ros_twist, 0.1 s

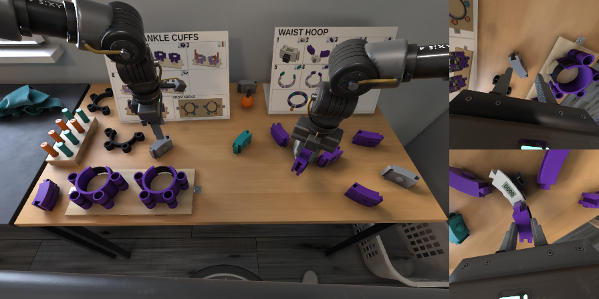R 487 -220 91, -1 -1 -100, -45 -89 1, 28. L 542 211 129, 0 0 -100, -98 -17 0, 47. Head 2 54. Camera 123 3 611, 59 2 -81, 4 -100 0

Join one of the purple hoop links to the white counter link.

right_twist: {linear: {x: 0.001, y: -0.002, z: -0.091}, angular: {x: 0.04, y: -0.03, z: 0.04}}
right_gripper: {position: 0.001}
left_twist: {linear: {x: 0.000, y: 0.000, z: 0.000}, angular: {x: 0.00, y: 0.00, z: 0.00}}
left_gripper: {position: 0.047}
head: {pan: 0.00, tilt: 0.00}
